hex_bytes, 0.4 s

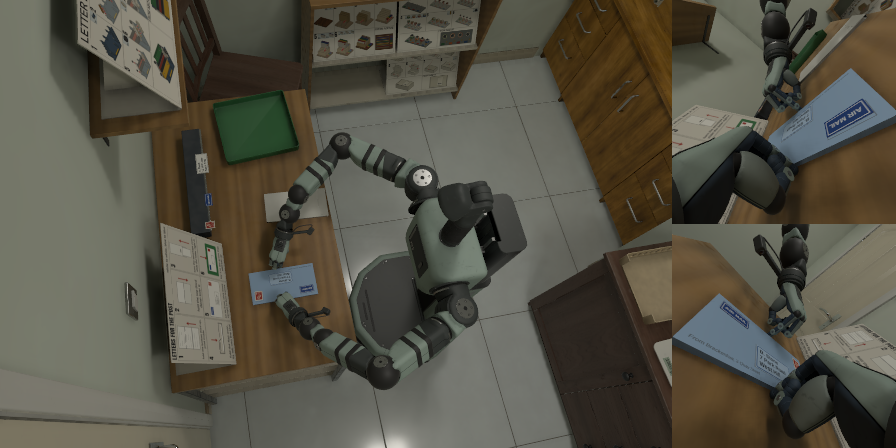R -74 1760 542, -10 95 -29, -27 -30 -91, 0, tips 18 37 67, 15 37 104, 5 36 62, -8 33 55. L -51 1759 418, -20 95 22, 61 30 -73, 0, tips 18 -37 68, 15 -37 104, 5 -37 63, -8 -34 55. Base. Camera 2589, 6 93 37, 100 -7 0

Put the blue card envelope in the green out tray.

803858738800800800FFF8008008008088017FE8008008008008008008037A1730800800800FFF800800800800800800800800800800800800800800800
